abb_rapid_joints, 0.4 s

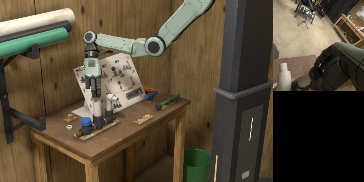R joints -33 33 62 35 -108 -107, 468 372 990, 0 0 -100, -84 54 0, 40, tips 19 25 149, 31 85 150, 8 84 150, -13 48 80. Torso joints 835. Base. Camera -1163 1301 1801, 75 -53 -40, -58 -81 0
MoveAbsJ [-32.8,33.0,61.7,35.1,-108.3,-107.2], vmax, fine, tool0;
g_MoveTo 39.8;
Set_thumb [19.1,25.5,148.9];
Set_index [30.8,84.6,149.7];
Set_middle [7.7,84.1,150.1];
Set_ring [-13.4,48.3,79.6];
Set_torso [835.2];
Set_base [0.0,0.0,0.0];

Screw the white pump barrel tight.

MoveAbsJ [-31.0,25.0,75.1,37.3,-99.7,-85.8], vmax, fine, tool0;
g_MoveTo 19.0;
Set_thumb [25.5,78.4,126.3];
Set_index [27.7,59.1,141.7];
Set_middle [6.8,60.1,139.9];
Set_ring [-13.4,48.3,75.6];
